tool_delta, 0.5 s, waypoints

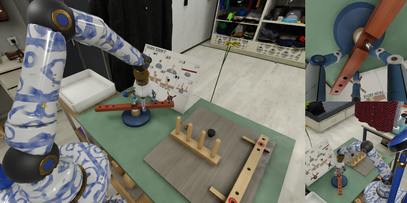R -64 517 617, -2 99 12, -1 -12 99, 66, tips 0 -36 147, 36 21 147, -39 23 147. Base. Camera 1419, -2 63 78, 100 4 0

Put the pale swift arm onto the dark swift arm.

R500501489501500500494t500500500i496498500m503498500 B500500500
